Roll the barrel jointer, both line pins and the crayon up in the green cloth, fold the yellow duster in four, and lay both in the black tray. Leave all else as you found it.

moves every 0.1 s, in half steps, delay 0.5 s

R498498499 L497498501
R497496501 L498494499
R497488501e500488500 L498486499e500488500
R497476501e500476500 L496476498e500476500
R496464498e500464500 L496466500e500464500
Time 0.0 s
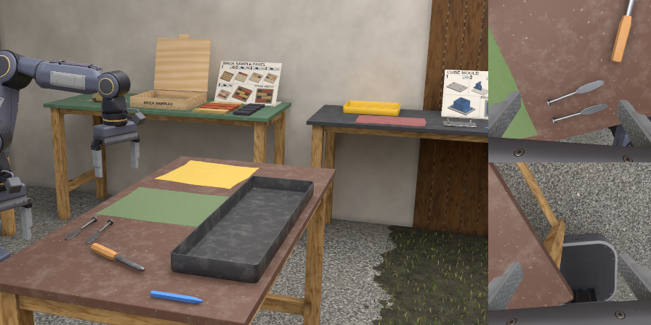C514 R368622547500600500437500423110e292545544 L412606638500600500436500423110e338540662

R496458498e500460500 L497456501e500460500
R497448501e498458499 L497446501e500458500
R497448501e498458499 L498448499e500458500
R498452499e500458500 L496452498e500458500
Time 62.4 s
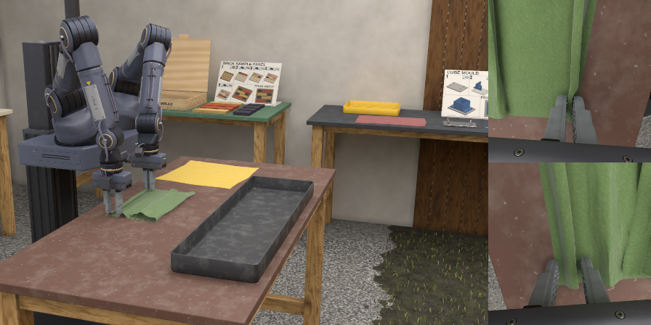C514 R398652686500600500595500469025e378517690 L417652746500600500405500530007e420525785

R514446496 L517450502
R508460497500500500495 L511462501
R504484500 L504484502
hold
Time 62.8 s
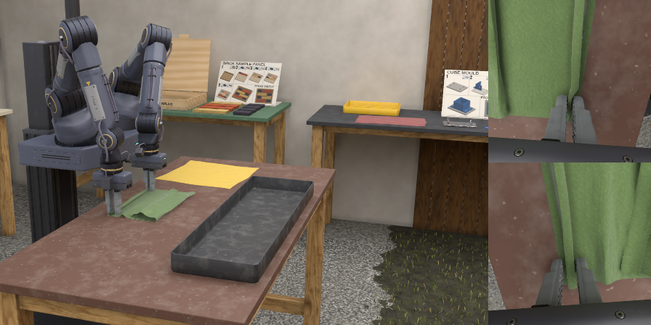C514 R398652686500600500595500469015e377517689 L417651746500600500405500531005e420525785

R499500502
hold
hold
hold
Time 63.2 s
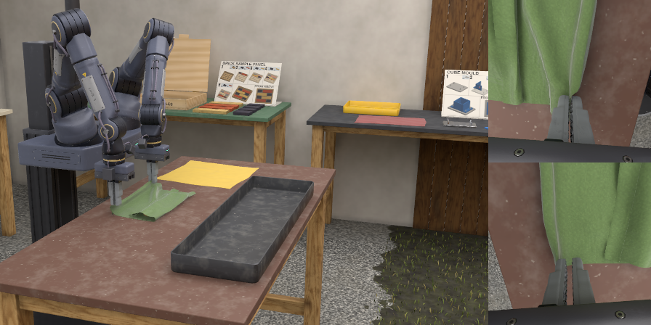C514 R400644685500600500595500469006e372512692 L420644746500600500405500530002e422521790

R499496502498500499538
R498496504
R492498511
R485502519
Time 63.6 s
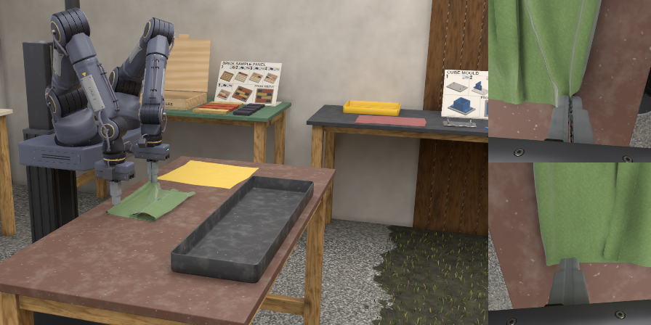C514 R400644685500600500595500469000e371512692 L420644746500600500405500530002e422520790

R482504525
R484508526
R485514519
R491522513
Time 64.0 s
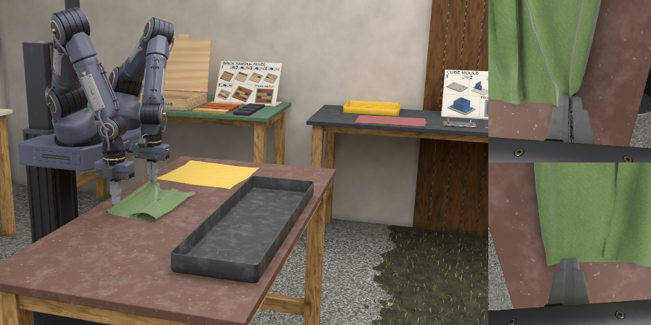C514 R400643685500600500595500469000e371512692 L420644746500600500405500530002e422521790

R494526508
R497526505
R498524504
R499518502500500500496
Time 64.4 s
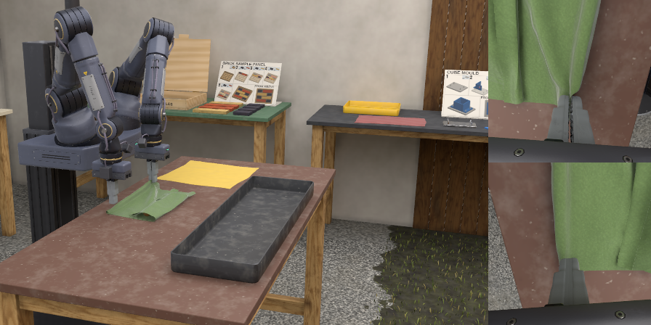C514 R397645690500600500595500469000e373511694 L420644746500600500405500530002e422521790

R499510502
R502506501500500500492
R503506499
R502506501502500501495
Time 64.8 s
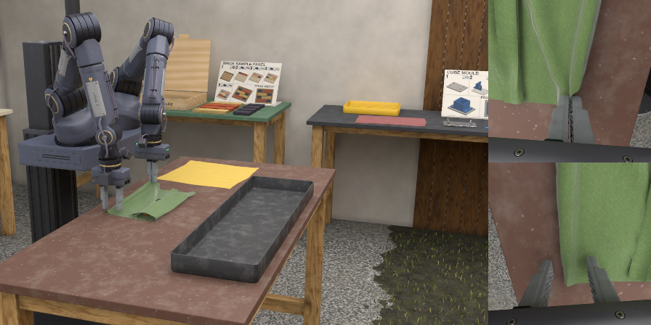C514 R396651691500600500595500469038e379515693 L420644746500600500405500530002e422521790

R503506499
R503506499499500502490 L499498502
R507506499499500502490
R507506499501500503492
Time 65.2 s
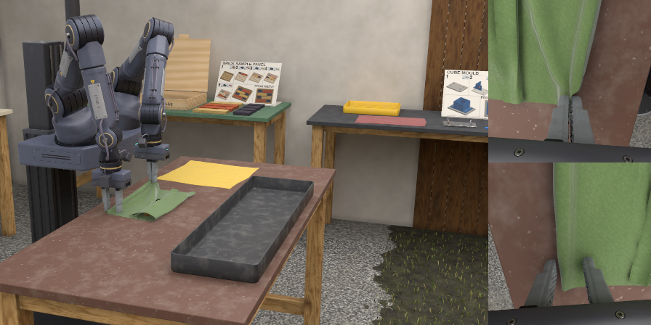C514 R396652691501600500595499469030e381516692 L420644746500600500405500530002e422521790

R512506499502500501493
R507506499500500500495
R507506499
hold
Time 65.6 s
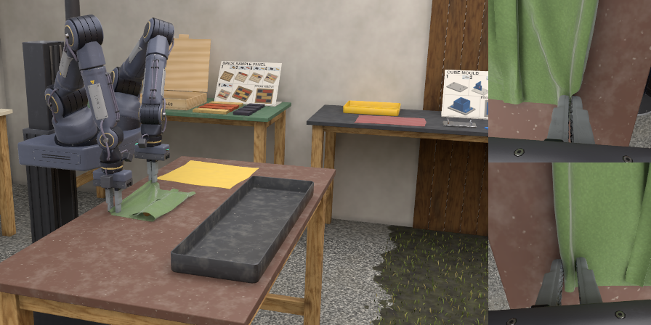C514 R398652690501600500595499469015e381516692 L420644746500600500405500530002e422521790

hold
hold
R502504501
R502500501
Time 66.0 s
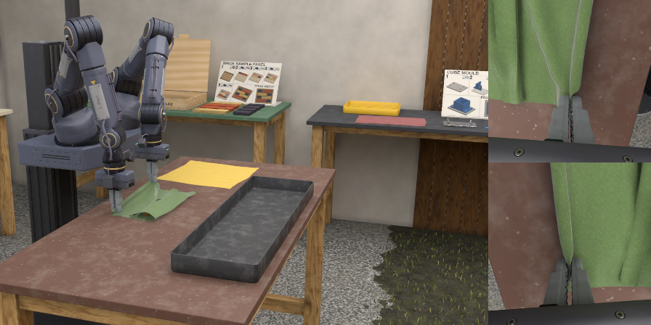C514 R399652690501600500595499469005e381517691 L420644746500600500405500530002e422521790

R501496503
R500488500
R505464496
R509446491
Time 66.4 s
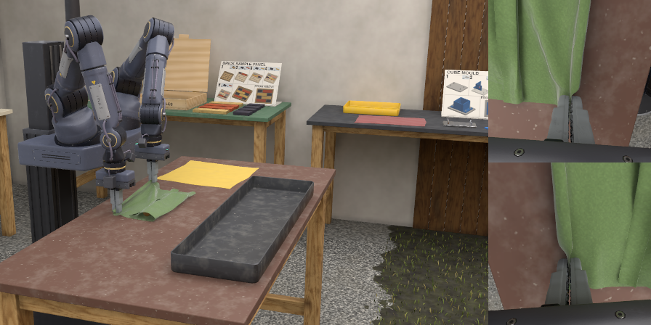C514 R400652690501600500595499469002e381517691 L420644746500600500405500530002e422521790

R507460495
hold
R499498502
R499498502
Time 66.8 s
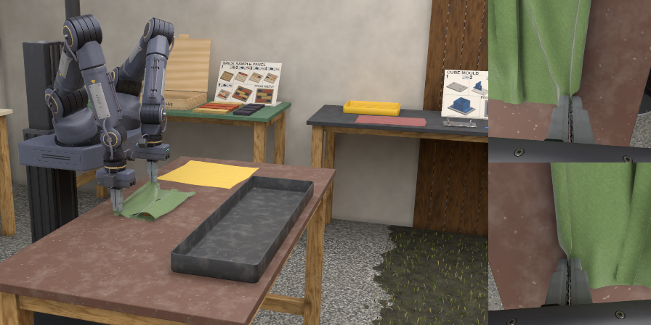C514 R400650689501600500595499469002e380516692 L420644746500600500405500530002e422521790

hold
hold
R511484497 L513484498
R531462489 L533460493
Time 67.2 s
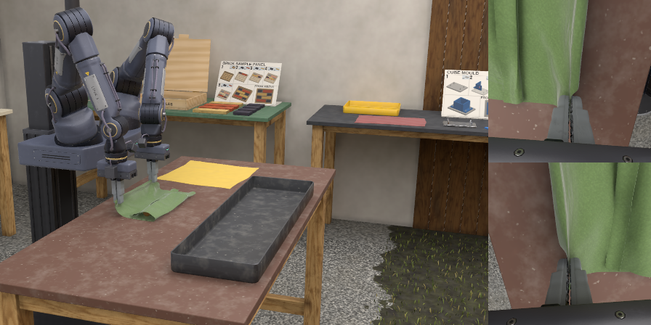C514 R402644688501600500595499469002e373512693 L420644746500600500405500530002e422520790

R550452483 L550450486
R558458481 L559456483
R563472479 L566470483
R568482479 L572480479
R568496479500500500500 L572498479
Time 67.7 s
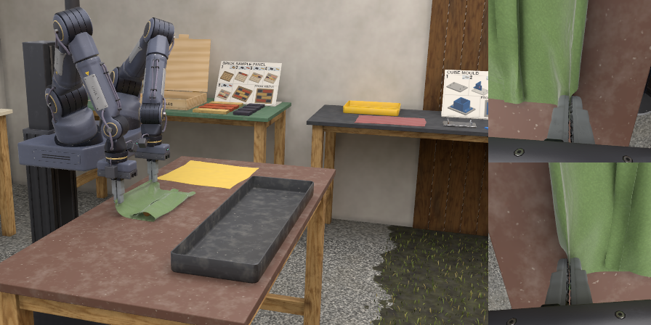C514 R402643688501600500595499469002e372511693 L421643746500600501405500530002e422520791

R567510481 L569512480
R564528482 L566530483
R556544484 L558546485
R542556488 L545558488
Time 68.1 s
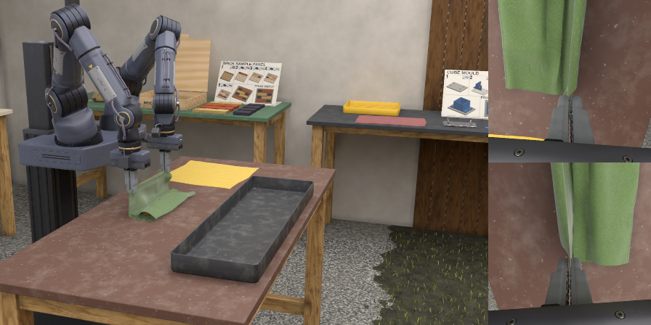C514 R413635684501600500595499469002e372510694 L431634742500600500405500530002e428519797

R529564493498500499518 L531566492498500499518
R514550496 L515552497
R504524500 L504528500
R499502502
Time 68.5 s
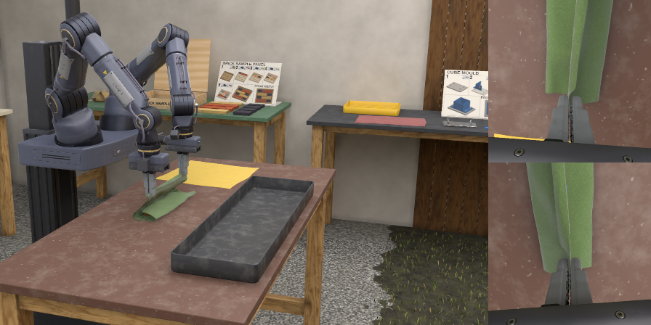C514 R429637679500600500595500469002e380517690 L448636737499600500405499531002e434527795

hold
R499498502
hold
hold
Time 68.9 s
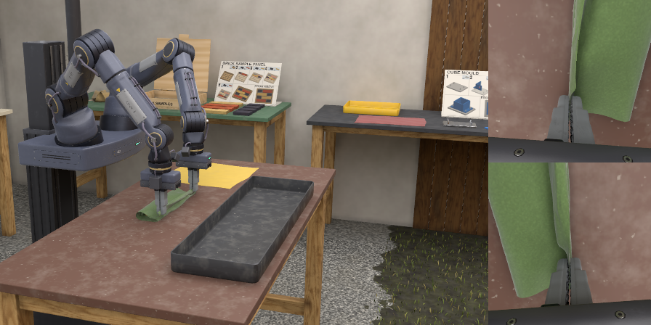C514 R436649676500600500595500469002e389528687 L456649734499600500405499531006e438539792

R499454502 L498462504
R498410504500504500503 L498426504500498500503
R497390514500516500500 L498416504500488500500
R498400530500528500507 L498432504500478500506
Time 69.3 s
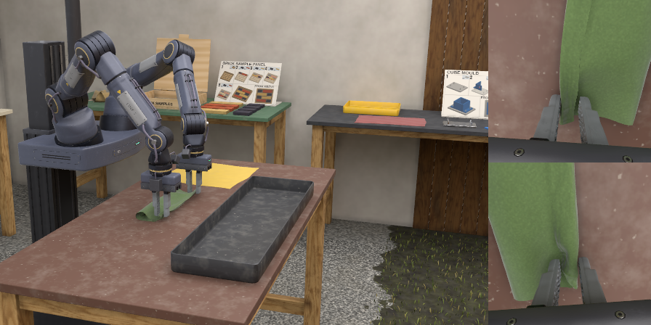C514 R436650676500600500595500469020e389528687 L456650734500600500405500530020e439540791

R500428559502532501500 L504444509500474500500
R500458586502534501503 L509448516500470500504
R499484604500534500500 L517456527500470500500
R499494608500534500504 L523468537500470500504
